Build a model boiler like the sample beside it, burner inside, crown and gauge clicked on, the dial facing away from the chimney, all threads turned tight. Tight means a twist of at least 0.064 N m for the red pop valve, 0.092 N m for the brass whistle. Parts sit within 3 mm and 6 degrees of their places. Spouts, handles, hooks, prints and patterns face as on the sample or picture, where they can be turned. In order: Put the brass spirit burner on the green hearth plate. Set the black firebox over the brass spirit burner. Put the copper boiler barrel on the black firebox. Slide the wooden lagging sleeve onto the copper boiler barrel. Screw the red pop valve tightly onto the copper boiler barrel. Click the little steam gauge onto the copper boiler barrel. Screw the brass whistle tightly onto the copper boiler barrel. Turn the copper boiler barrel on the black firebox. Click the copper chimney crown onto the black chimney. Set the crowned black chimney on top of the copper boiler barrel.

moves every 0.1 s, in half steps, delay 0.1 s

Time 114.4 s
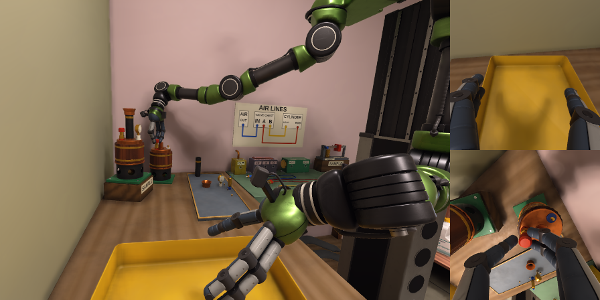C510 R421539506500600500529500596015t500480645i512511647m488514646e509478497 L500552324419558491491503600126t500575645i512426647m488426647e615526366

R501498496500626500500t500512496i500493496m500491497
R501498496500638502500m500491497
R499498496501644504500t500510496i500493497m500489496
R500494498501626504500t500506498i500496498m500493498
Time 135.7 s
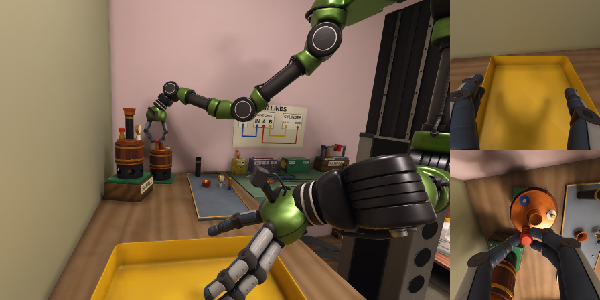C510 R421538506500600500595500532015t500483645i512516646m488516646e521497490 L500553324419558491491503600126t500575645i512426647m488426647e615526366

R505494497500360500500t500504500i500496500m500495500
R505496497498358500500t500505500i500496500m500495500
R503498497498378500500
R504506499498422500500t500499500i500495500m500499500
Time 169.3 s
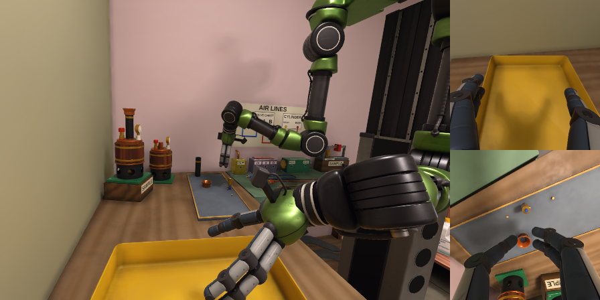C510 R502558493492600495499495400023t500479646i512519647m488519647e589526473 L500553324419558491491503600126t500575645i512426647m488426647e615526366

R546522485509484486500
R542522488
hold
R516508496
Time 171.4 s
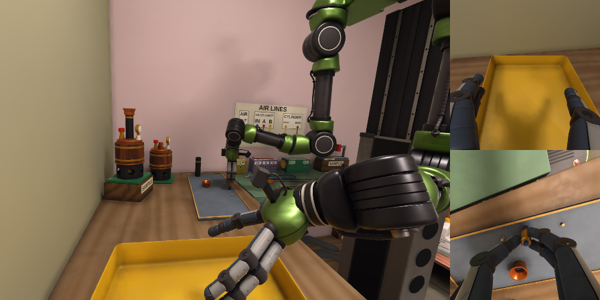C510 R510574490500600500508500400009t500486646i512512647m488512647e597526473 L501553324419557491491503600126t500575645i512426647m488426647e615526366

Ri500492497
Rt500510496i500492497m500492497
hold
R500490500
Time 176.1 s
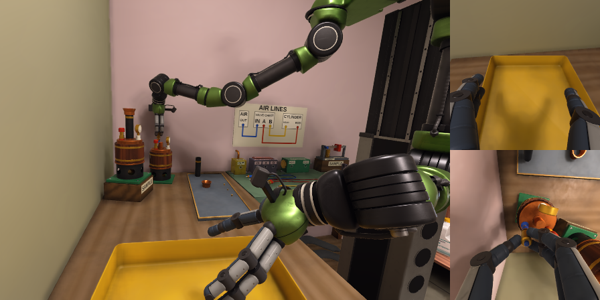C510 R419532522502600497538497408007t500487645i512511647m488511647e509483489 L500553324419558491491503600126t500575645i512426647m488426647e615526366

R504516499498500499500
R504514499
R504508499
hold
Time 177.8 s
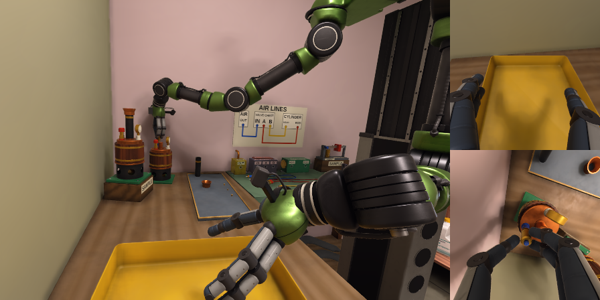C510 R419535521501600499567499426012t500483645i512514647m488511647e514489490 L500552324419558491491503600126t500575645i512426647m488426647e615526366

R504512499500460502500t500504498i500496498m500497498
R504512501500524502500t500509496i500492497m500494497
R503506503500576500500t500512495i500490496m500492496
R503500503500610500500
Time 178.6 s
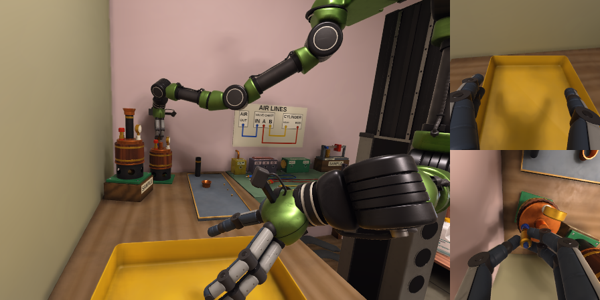C510 R419536522500600499537499407006t500486644i512512646m488507645e510484489 L500553324419557491491503600126t500575645i512426647m488426647e615526366

R504488501504540499500t500499500i500501500m500501500
R502486500502476500500t500498500i500502500m500502500
R502486500500424500500t500497500i500503500m500503500
R502490500500390502500
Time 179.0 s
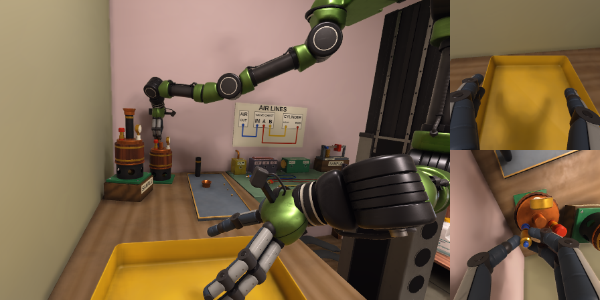C510 R419536522501600500506500400010t500485644i512514646m488509646e505476488 L500553324419558491491503600126t500575645i512426647m488426647e615526366

R502494500500376502500t500502501i500501500m500498501
R502496500500374502500t500502501
R501498498500380502500i500501501
R501506498500414502500t500504500m500502500
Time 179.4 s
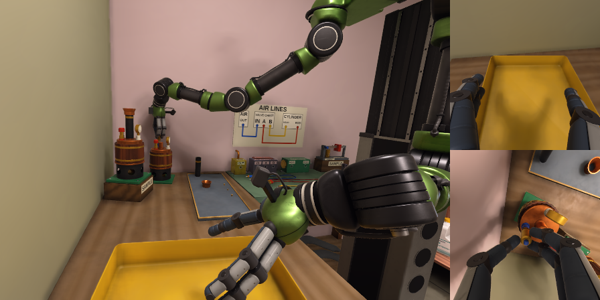C510 R419535522501600499567499426011t500484645i512516646m488509646e514489490 L501552324419557491491503600126t500575645i512426647m488426647e615526366

R504512499500460502500t500504500
R504512501500524500500t500504500
R504508501500576500500t500501499i500498499m500499500
R504500501500610500500t500505498i500494498m500494499
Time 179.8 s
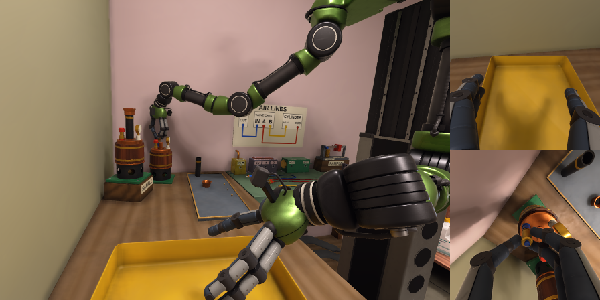C510 R419536521500600500587500450009t500487645i512517647m488511646e517492491 L500552324419557491491503600126t500575645i512426647m488426647e615526366

R505498503500624502500t500508496i500491497m500491497
R505496503502628501500t500510495i500491497m500491496
R506494501502620501500t500506497i500495498m500496498
R506488499502586500500t500501500i500499500m500501501
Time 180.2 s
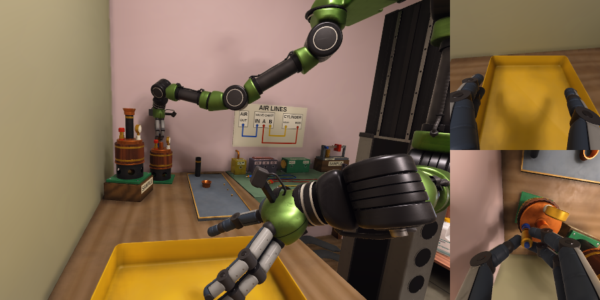C510 R419537522500600499537499407005t500488644i512514646m488506645e510485489 L500553324419558491491503600126t500575645i512426647m488426647e615526366

R503482497502538500500t500498501i500501500m500504501
R501482498502476500500t500497501i500503500m500505501
R501484498500424500500t500496500i500504500m500505500
R502492500500390500500t500496500i500504500m500505501
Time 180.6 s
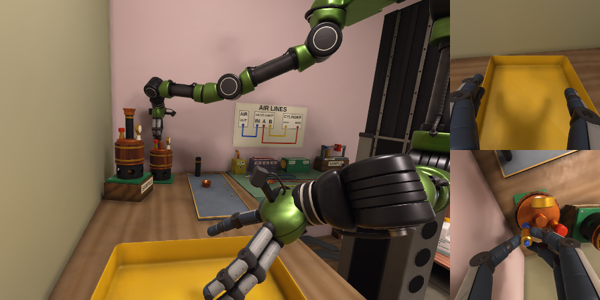C510 R419535522500600500507500400009t500486645i512516647m488509646e505476488 L500553324419558491491503600126t500575645i512426647m488426647e615526366

R502496500500376502500t500504500i500496500m500497500
R500498500500374502500t500504500i500495500
R502500500500380502500i500495500m500495500
R501504498500414502500t500499500i500498500m500496500
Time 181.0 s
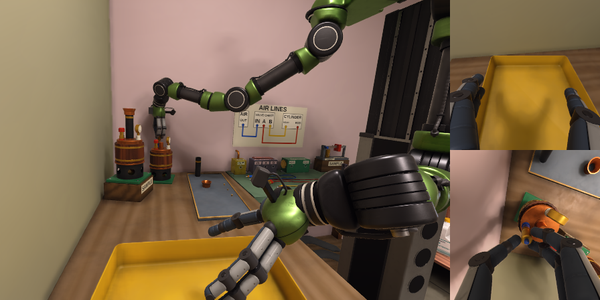C510 R419535522501600499567499426010t500486645i512516647m488510646e514489490 L501552324419557491491503600126t500575645i512426647m488426647e615526366

R504512499500460502500t500499500i500500499m500496500
R504512501500524502500t500503499i500496499m500499499
R502508501500576500500t500508497i500493498m500496498
R503500503500610500500t500511496i500491497m500495497
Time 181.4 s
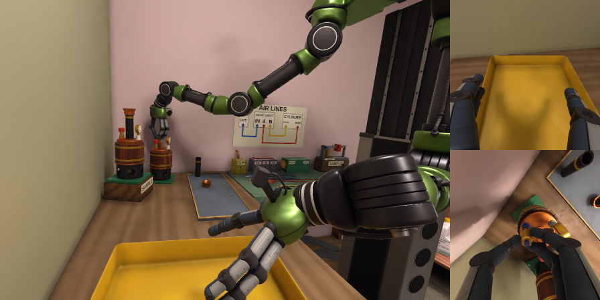C510 R419536521500600500587500450008t500486645i512516646m488506646e517492491 L501552324419557491491503600126t500575645i512426647m488426647e615526366

R503498503500624500500t500511495m500493497
R507498503502628501500i500491497
R506496501502622500500t500508497i500493498m500496498
R506490499504586499500t500502499i500498499m500500499
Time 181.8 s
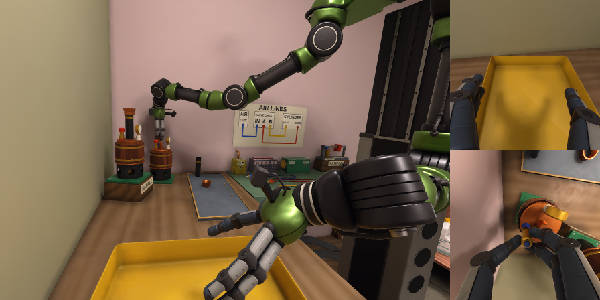C510 R419537522500600499537499407004t500488644i512515646m488504645e510484489 L500553324419558491491503600126t500575645i512426647m488426647e615526366

R503486497502540500500t500499500i500501500m500502500
R503484497502476501500t500497500i500502500m500504501
R502484500500424502500t500497500i500503500m500505501
R504490499500390500500t500496500i500504500m500506501
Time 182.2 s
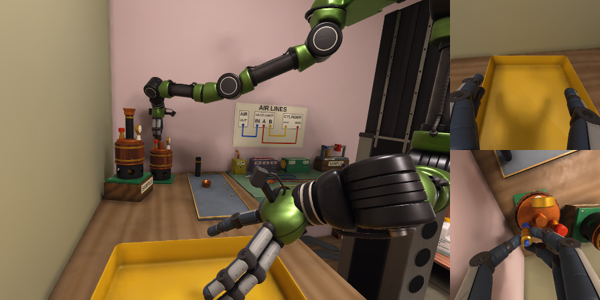C510 R419536522500600500506500400007t500486645i512516647m488505645e505476488 L500553324419558491491503600126t500575645i512426647m488426647e615526366

R502494500500376500500t500503501i500496500m500499502
R501498498500374502500t500503501m500498501
R500500498500380502500i500495500
R502506500501414504500t500502500m500496500
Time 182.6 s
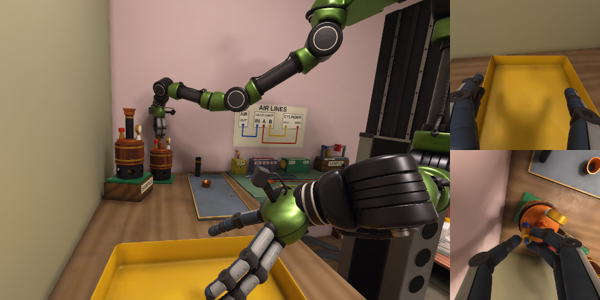C510 R419535521501600499567499426009t500486646i512516647m488508647e514489490 L501552324419557491491503600126t500575645i512426647m488426647e615526366

R504512501t500504498i500496498m500497499
R504514499500484502500t500508496i500492497m500495498
R504510499t500511495i500489496m500494497
hold
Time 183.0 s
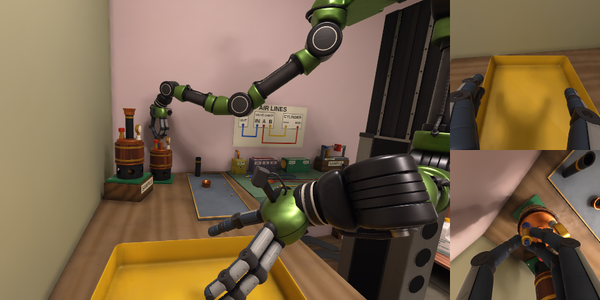C510 R419536521499600500590501455005t500488645i512515646m488505646e517493491 L501552324419557491491503600126t500575645i512426647m488426647e615526366

hold
R504506501500542498500
R503504503500584498500
R503504503500616498500
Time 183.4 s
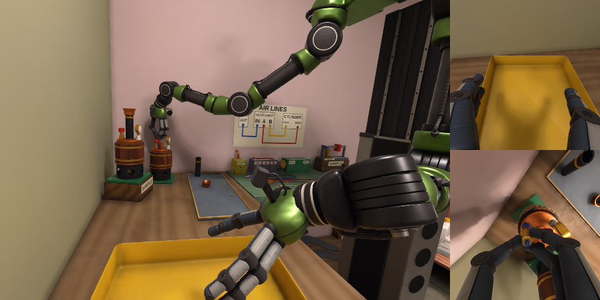C510 R418536521500600500584500446003t500489644i512515646m488503645e517493491 L501553324419557491491503600126t500575645i512426647m488426647e615526366

R503504503500626500500
R505504505502630500500
R507502503504622499500t500507497i500492497m500499499
R511496502504588499500t500502499i500497499m500499500
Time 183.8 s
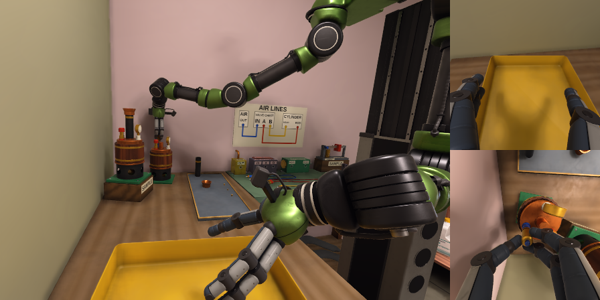C510 R419536522500600499529499404002t500489644i512515646m488502645e510484489 L501552324419557491491503600126t500575645i512426647m488426647e615526366

R510492500502542500500t500499500i500501500m500501500
R508490498500478500500t500498500i500502500m500503500
R506490501500426500500t500497500i500503500m500504500
R506490501500392500500t500496500i500504500m500506500
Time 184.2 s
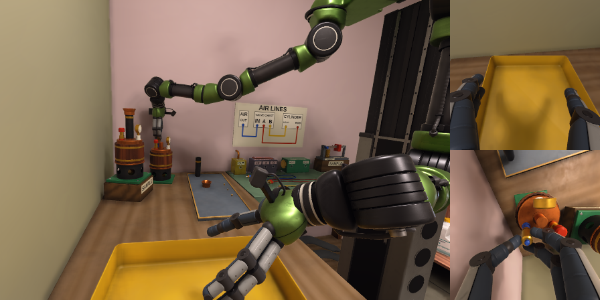C510 R419536522501600499512499401006t500487645i512517646m488503645e505476489 L500553324419558491491503600126t500575645i512426647m488426647e615526366

R506492499500378502500t500502501i500501500m500501502
R504494499500374502500t500502501
R503498497500380502500t500503501i500500501
R502504500500414502500t500501500i500499500m500502501
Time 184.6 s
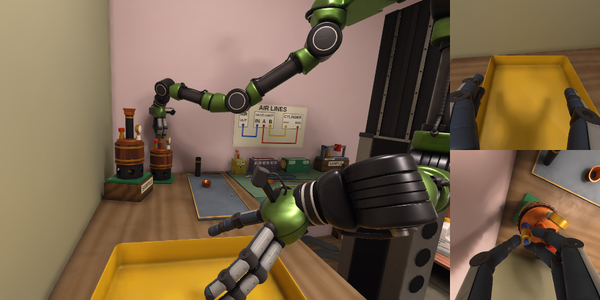C510 R419535522501600499573498432008t500486646i512519646m488505646e514489490 L501552324419557491491503600126t500575645i512426647m488426647e615526366

R504512499500460502500t500505498i500495499m500499499
R504512501500524500500t500509495i500492497m500496497
R505508503500576500500t500510495i500492497m500495497
R505504505500610500500t500510496i500492498m500494498
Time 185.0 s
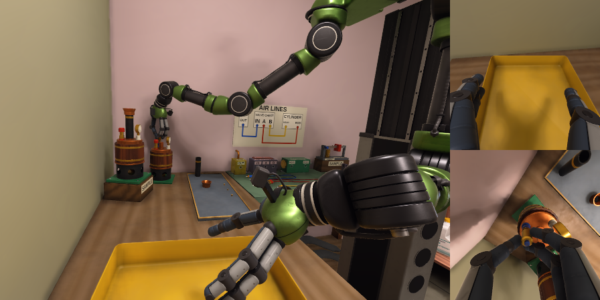C510 R419536522501600500584499445004t500488644i512516646m488503645e517492491 L501552324419557491491503600126t500575645i512426647m488426647e615526366

R507502503500624500500i500493498
R509500502502628500500m500496499
R508500500504624499500t500507498i500495499m500497499
R508494498504588499500t500503499i500498500m500500499
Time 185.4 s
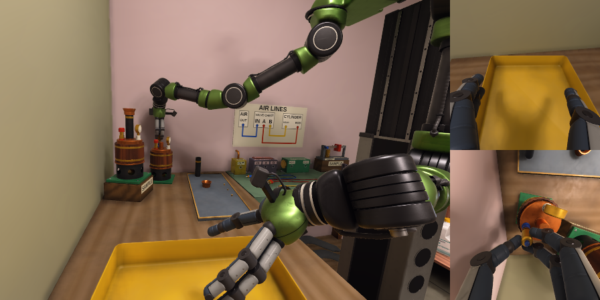C510 R419536522500600498529498404002t500489644i512515646m488501644e510485489 L500553324419558491491503600126t500575645i512426647m488426647e615526366

R508490498504542499500t500499500i500501500m500501500
R505488497500478500500t500498500i500502500m500503500
R504488499500426500500t500497500i500504500m500504500
R504490499500392500500t500497499i500504499m500505500
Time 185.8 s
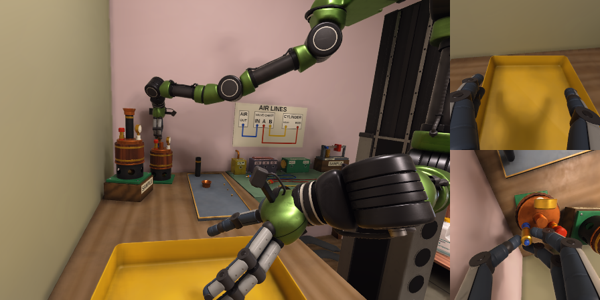C510 R419535522501600499512499401006t500486645i512517646m488503644e506477489 L500553324419558491491503600126t500575645i512426647m488426647e615526366

R502492500500378502500t500498501i500497501m500501503
R501496498500374502500t500498501i500496501
R501498498500380502500t500497501i500497501m500500502
R504506499500414502500i500495500
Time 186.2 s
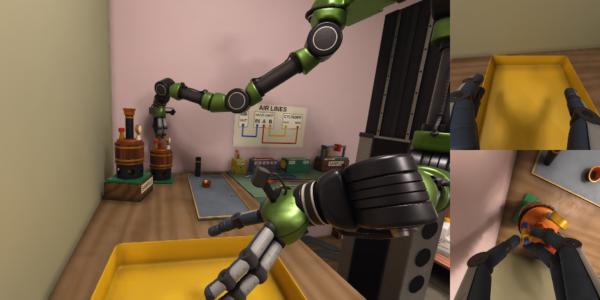C510 R419535522502600499573498432009t500484645i512517647m488503646e514489490 L501552324419557491491503600126t500575645i512426647m488426647e615526366

R504512501500460502500i500494499
R504512501500524502500t500501500i500498500m500501501
R502506501500576500500t500506498i500496498m500498499
R501502504500610500500t500510497i500493497m500495498
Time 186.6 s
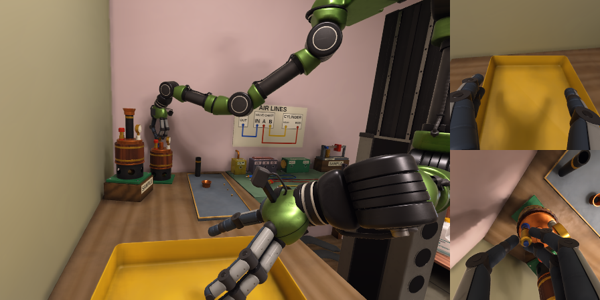C510 R419536522501600500584499445009t500482645i512514647m488502646e517493491 L501552324419557491491503600126t500575645i512426647m488426647e615526366

R501498506500624500500t500511496i500492497m500493497
R503498505502628501500t500505498i500496498m500496498
R507496503504620501500i500496499m500497499
R506490501504586501500t500501500i500499500m500500499
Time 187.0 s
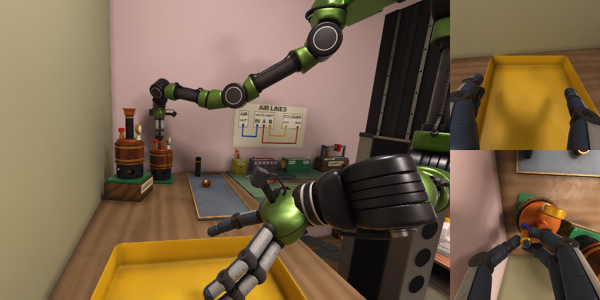C510 R419537522501600498528498404003t500486644i512513646m488500645e510484489 L500553324419558491491503600126t500575645i512426647m488426647e615526366

R506484499502540500500t500499500i500501500m500502500
R504484499500476500500t500497500i500502500m500503500
R502484500500424500500t500496500i500503499m500504500
R502490500500390500500t500495500i500504499m500505500
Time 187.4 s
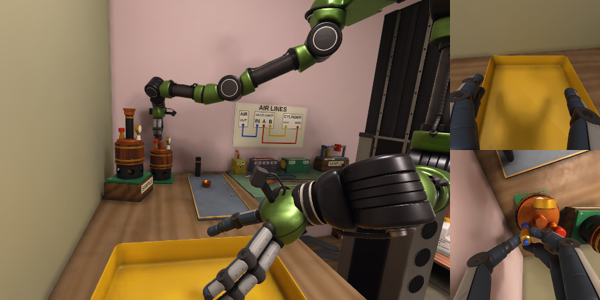C510 R419535522501600499519499402009t500484644i512516646m488503645e508480489 L500553324419558491491503600126t500575645i512426647m488426647e615526366

R501494498500376502500t500502501i500501500m500501502
R501496498500372502500t500502501i500502501
R501500498500378502500i500502501
R501506498500414502500t500504500
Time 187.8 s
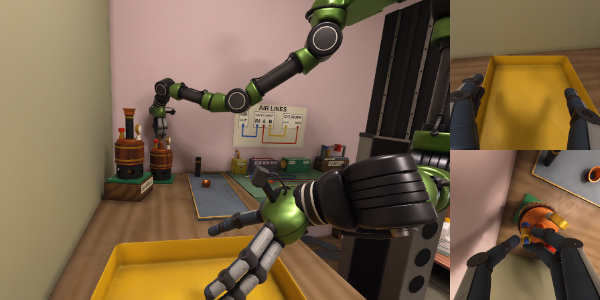C510 R419535522502600500573499432010t500484645i512518646m488503646e514489490 L501552324419557491491503600126t500575645i512426647m488426647e615526366

R504514499499454502500t500504500
Rt500504500
Rt500504500
Rt500501499i500498499m500499499
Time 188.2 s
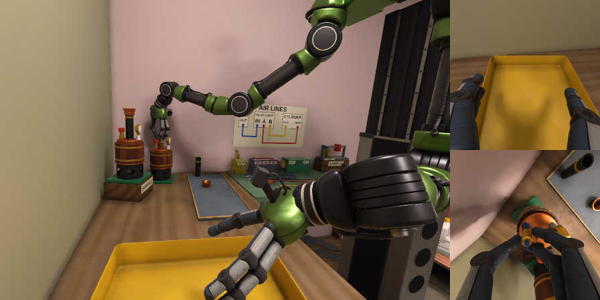C510 R419536522501600500589499455007t500487645i512519647m488503646e517493492 L500553324419557491491503600126t500575645i512426647m488426647e615526366

Rt500505497i500494498m500496498
Rt500509495i500491497m500492496
Rt500510496i500492498
R504498501500524500500
R504498501500566500500m500497499
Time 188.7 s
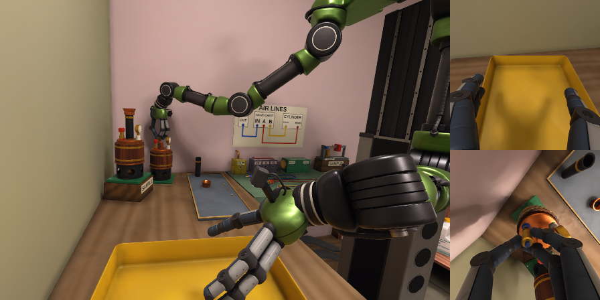C510 R419537522501600499589499455002t500489644i512516646m488499644e517493492 L500553324419558491491503600126t500575645i512426647m488426647e615526366

R503496503500604500500i500493498
R502496501500626502500m500496498
R502496501502632501500
R504496501502632501500m500495498
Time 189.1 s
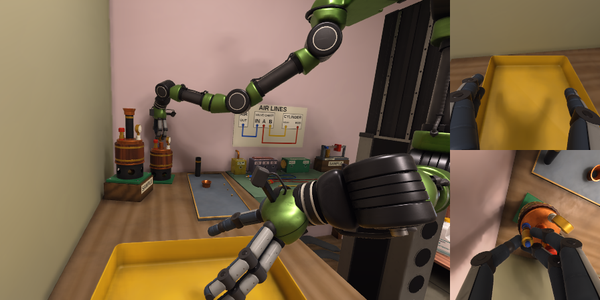C510 R419537522501600498559498419001t500489644i512516646m488499644e513489490 L500552324419557491491503600126t500575645i512426647m488426647e615526366

R506492501504612501500t500505498i500496499m500498499
R508486498504572499500t500501500i500499500m500500501
R510484498504516499500t500498500i500501500m500502500
R508484498502454500500t500497500i500503500m500503500
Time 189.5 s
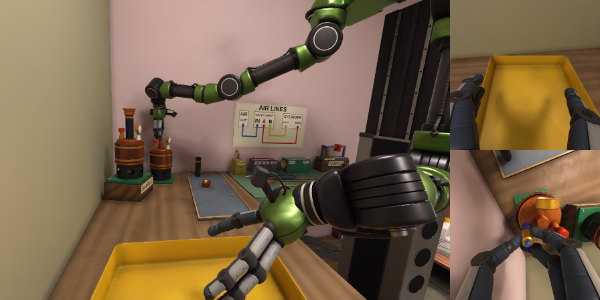C510 R420536523500600499495499400003t500488645i512517646m488499645e505475489 L500553324419558491491503600126t500575645i512426647m488426647e615526366

R506488499502406500500t500497500i500504500m500505500
R504490499502380500500t500495500i500505500m500511501
R503492497502368501500t500503501i500496501m500504503
R503496497500364502500t500503501i500496501
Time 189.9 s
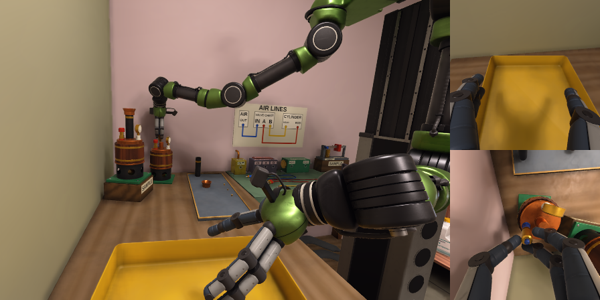C510 R420535522501600500544499410011t500484645i512521646m488503644e513488489 L501552324419558491491503600126t500575645i512426647m488426647e615526366

R501500498500380502500i500495500m500500502
R502508500500420502500t500499500i500494500
R504514499500476502500i500494499
R504512501500542502500t500503499i500498499m500500501
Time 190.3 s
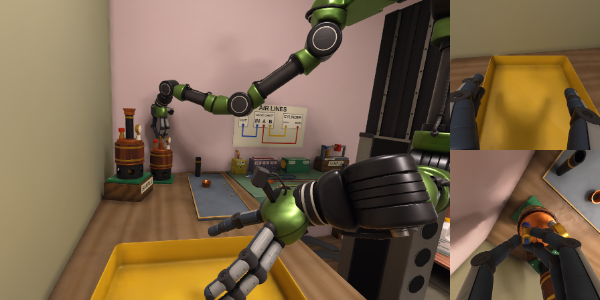C510 R420535522501600500587500450006t500487646i512517647m488503646e517493491 L501552324419557491491503600126t500575645i512426647m488426647e615526366

R503506503500592502500t500508498i500496498m500497499
R503502503500622502500t500512495i500494497m500494497
R503500505500634500500t500513494i500492497m500493496
R507500503502638500500
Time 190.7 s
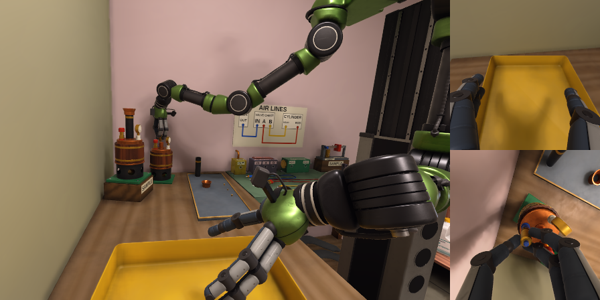C510 R420536522500600500562500422003t500487645i512514646m488501646e515490489 L500553324419557491491503600126t500575645i512426647m488426647e615526366

R508496500502620500500t500507498i500495499m500497499
R508490498504580501500t500500501i500499500m500501501
R505486497502522500500t500498501i500501500m500503501
R503486497502456500500t500497500i500502500m500504501
